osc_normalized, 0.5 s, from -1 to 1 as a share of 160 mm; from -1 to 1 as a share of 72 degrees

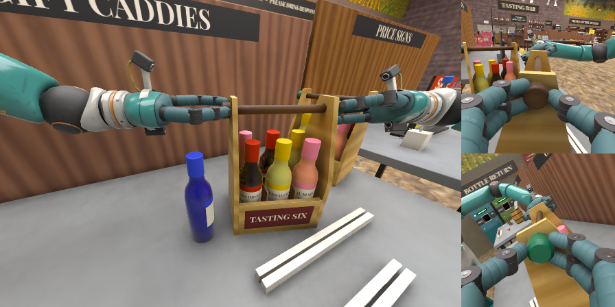R 447 -274 245, 10 100 1, 89 -8 -45, 20, tips 0 -18 144, 12 19 146, -12 19 146. L 470 -58 245, -9 -100 -2, -100 9 0, 17, tips 0 18 144, 12 -17 145, -12 -17 146. Base. Head -11 26. Camera 198 -18 294, 88 -18 -43, -20 -98 0

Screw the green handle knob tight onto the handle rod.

[0.012, -0.001, 0.009, 0.077, 0.809, 0.007, 0.92, 0.000, 0.000, 0.000, 0.000, 0.000, 0.000, 0.000, 0.000, 0.000, 0.000, 0.000, 0.000, 0.000, 0.000, 0.000, 0.96, 0.000, 0.000, 0.000, 0.000, 0.000, 0.000, 0.000, 0.000, 0.000, 0.000, 0.000, 0.000, 0.000, 0.000]
